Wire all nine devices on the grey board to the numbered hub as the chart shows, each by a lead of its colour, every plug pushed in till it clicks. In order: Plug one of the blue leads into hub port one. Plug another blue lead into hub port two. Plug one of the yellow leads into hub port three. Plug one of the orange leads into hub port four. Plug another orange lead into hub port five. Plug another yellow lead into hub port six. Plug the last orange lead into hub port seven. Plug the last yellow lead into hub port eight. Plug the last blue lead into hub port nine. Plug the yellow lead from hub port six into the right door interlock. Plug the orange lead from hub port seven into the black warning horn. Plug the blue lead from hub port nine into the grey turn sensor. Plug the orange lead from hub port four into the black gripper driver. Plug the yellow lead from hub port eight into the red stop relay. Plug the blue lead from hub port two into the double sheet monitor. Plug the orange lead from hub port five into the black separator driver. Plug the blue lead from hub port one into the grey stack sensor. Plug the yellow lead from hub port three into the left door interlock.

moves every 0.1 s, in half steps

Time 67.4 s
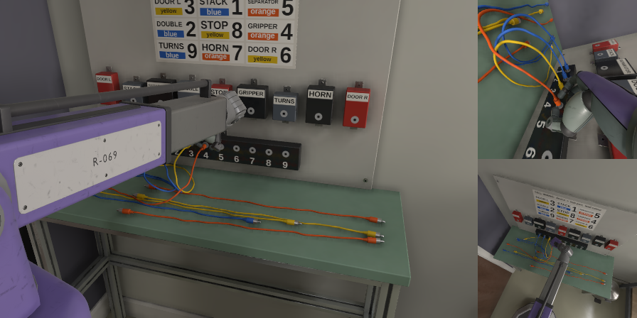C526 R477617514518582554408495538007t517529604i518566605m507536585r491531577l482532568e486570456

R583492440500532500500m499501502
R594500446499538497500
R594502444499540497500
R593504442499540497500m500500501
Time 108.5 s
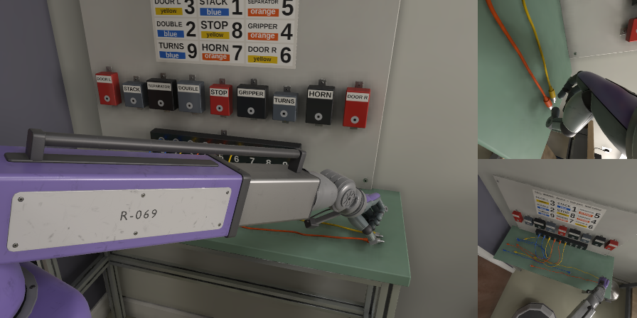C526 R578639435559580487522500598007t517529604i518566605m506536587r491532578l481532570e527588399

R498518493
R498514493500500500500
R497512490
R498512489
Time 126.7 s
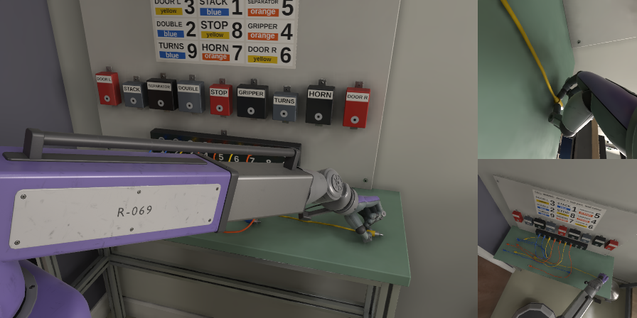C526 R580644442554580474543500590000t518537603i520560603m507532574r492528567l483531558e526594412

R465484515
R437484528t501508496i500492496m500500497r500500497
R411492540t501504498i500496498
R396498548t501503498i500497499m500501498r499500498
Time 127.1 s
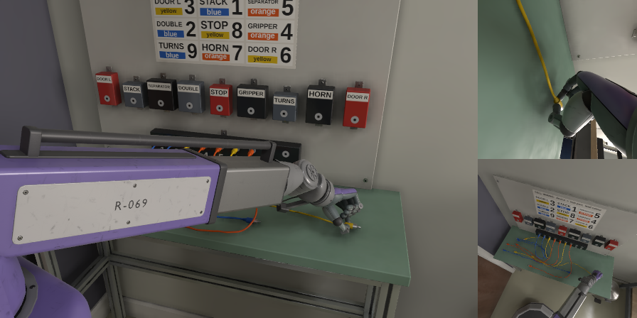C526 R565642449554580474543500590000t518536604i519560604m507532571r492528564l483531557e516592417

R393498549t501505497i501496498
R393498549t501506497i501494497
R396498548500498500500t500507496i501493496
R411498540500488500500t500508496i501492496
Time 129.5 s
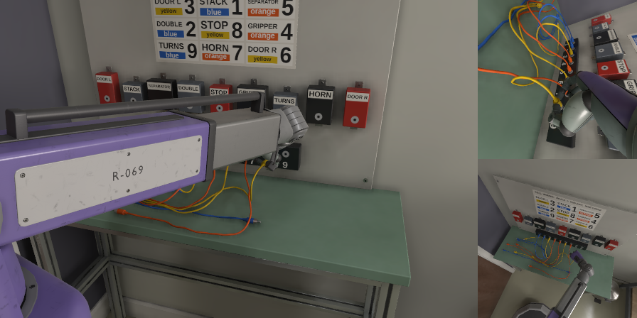C526 R518618489528582549416496554000t518536604i521559604m507532570r492528564l483531557e512571431

R501506551502460501500
R501508549501468503500
R503508546501474503500
R504508542
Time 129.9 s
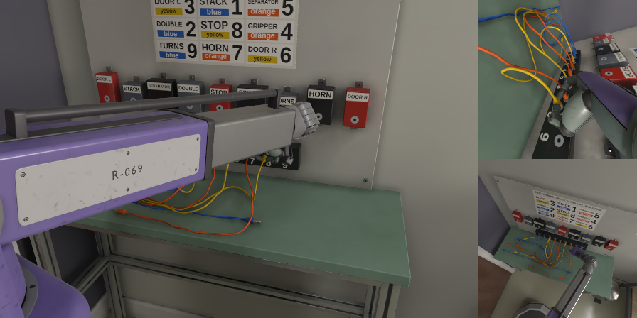C526 R518620500516582555406496535000t518536604i521559604m507532570r492528564l483531557e521573445

R507506534
R504502518t503510495i500492495
R503498503502500501500t502506497i499495497l501500500
Rt502505498
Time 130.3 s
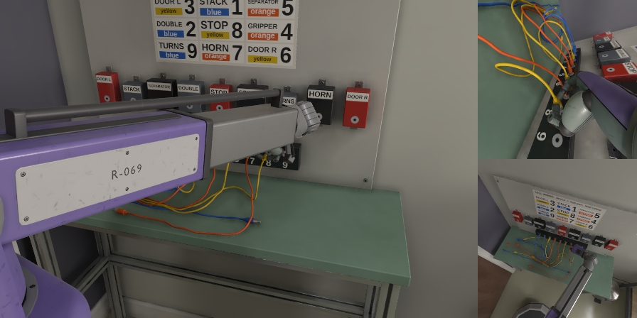C526 R519621504516582555406495534000t519536604i519560604m507532570r492528564l483531556e523574450

R501498498i500496498
hold
Rt500506497
hold
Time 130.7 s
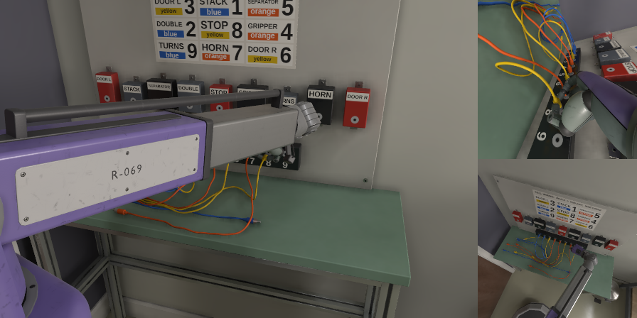C526 R519621504516582555406495534000t519536604i519560604m507532570r492528564l483531556e523575450

hold
R502496501t501508496i501494497r500501499l501500501
R504496506503498499500i501493496
R505496510
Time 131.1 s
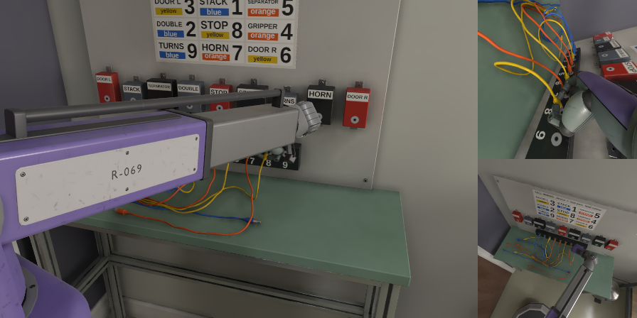C526 R519621505516581556406495533000t519536604i519560604m507532570r492529564l483531556e524575450

R505496510
R505496510
R503498510
R502498507
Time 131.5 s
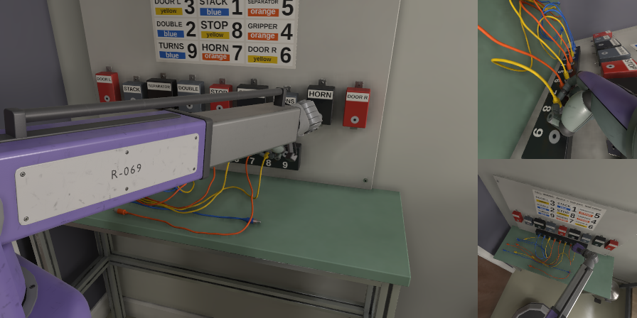C526 R520621507516581556406495533000t520536604i519559604m507532570r492529564l483531556e525575452

Rt500510494i501492496
Rt500512493i501491495
Rt500513492i502489494
Rt500515491i502488493
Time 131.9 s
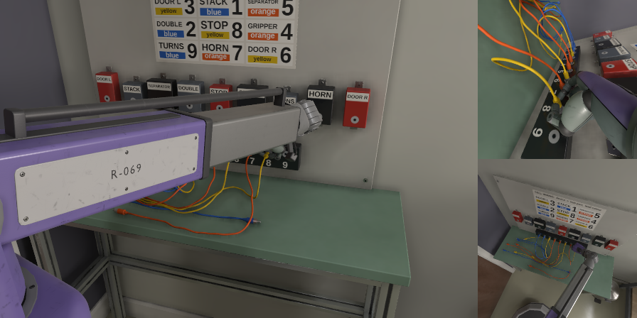C526 R520621507516581556406495533000t520536604i520559604m507532570r492529564l483531556e525575453

Rt501516490i503487492
Rt501517489i500486491
hold
Ri502488493
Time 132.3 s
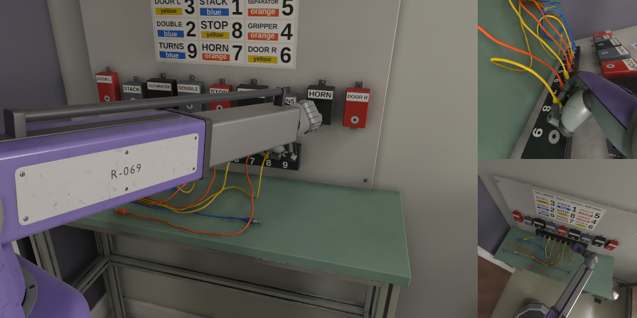C526 R520621507516581556406495533000t520536605i519558603m507532570r492529564l483531556e525575453

hold
R501498498
R498498493
R497498490500502500500
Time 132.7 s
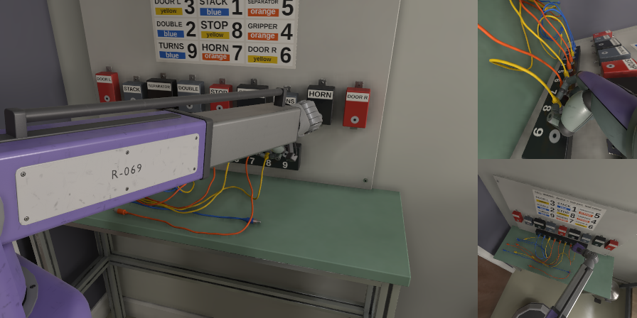C526 R520621507516581556406495533000t520536605i522558603m507532570r492529564l483531556e525575452

R497498490500506500500
R499496496500508500500
R501496503500506500500t501513492i499490495r500500498
R504498508502504501500t501508495i498495498m500500499
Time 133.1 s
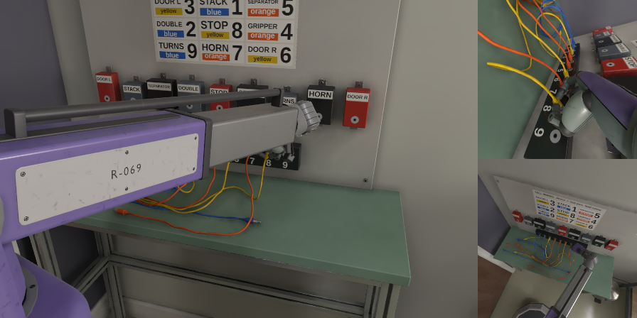C526 R520621507518581555407495538000t519536604i521559604m507532570r492529564l483531556e524575451

R503498510
R504498508t501510494i500494497
Rt501511493i501492496
R503498503t501513492i501490495m500500501
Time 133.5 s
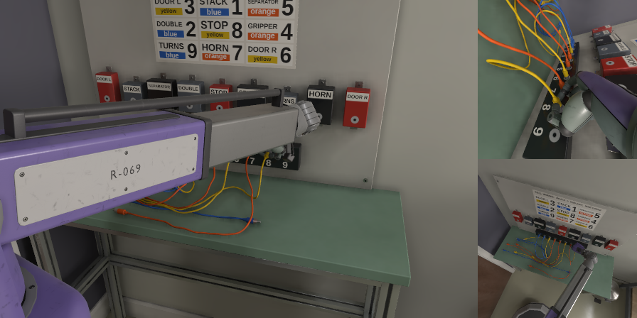C526 R521621508518581556408494538000t520536604i519559604m507532569r492529564l483531556e524575452

Rt501514491i502489494
Rt501516490i502488493
Rt501517489i502487492
Ri499486491
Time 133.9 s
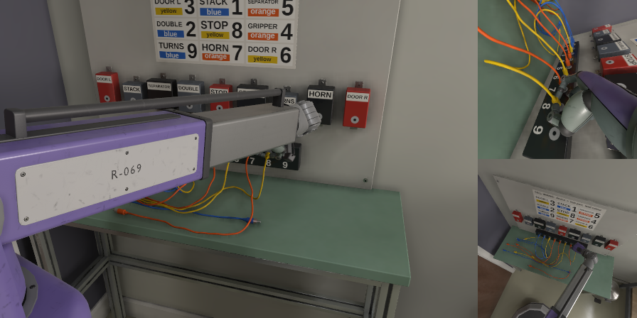C526 R521620508518581556408494538000t520536604i523559604m507532570r492529564l483531556e524575452

hold
hold
hold
R500500506t502519487i502485491
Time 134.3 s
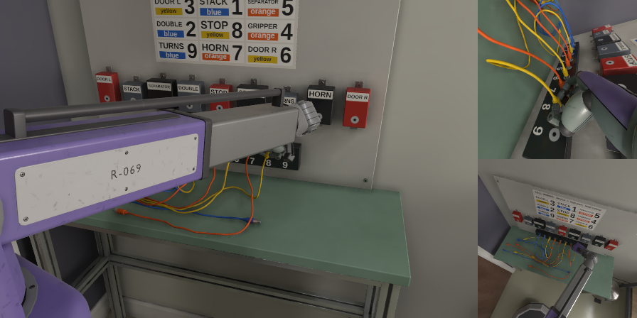C526 R521620508518581556408495538000t520536604i520559603m507532570r492529564l483531556e524575452

R501500509t502521485i502484489
R503500514
R507500517i503484490
R507500517
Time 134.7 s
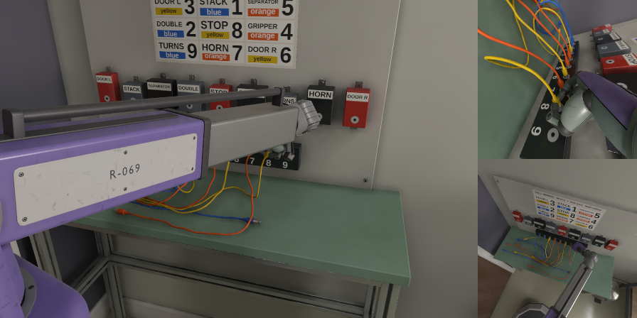C526 R521620509518581556408494538000t522536604i520558602m507532570r492529564l483531556e524575453

R507500515
R506500513
Rt498520486i503483488
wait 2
R502500501500500500500
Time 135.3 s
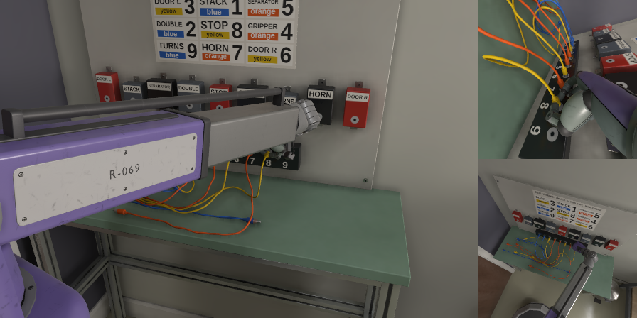C526 R521620510518581556408495538000t522536604i520558602m507532570r492529564l483531556e525575454

hold
hold
hold
R501498498
hold
